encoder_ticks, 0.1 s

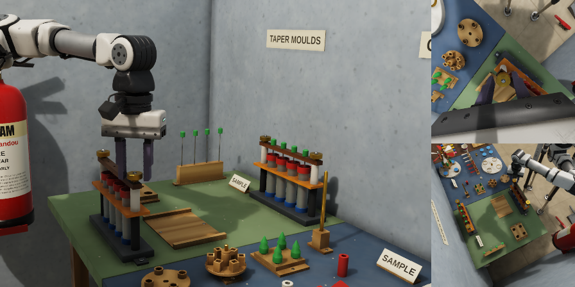R joints -40 108 78 136 69 85 -118, 509 -169 973, 0 0 -100, -36 93 0, 38. Torso joints 615. Base. Camera -181 -710 1237, 86 46 -23, 48 -88 3
1594,3275,2932,3599,2832,3019,700,38,615,0,0,2048

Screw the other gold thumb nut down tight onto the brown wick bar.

1587,3312,2945,3599,2816,2985,378,38,615,0,0,2048
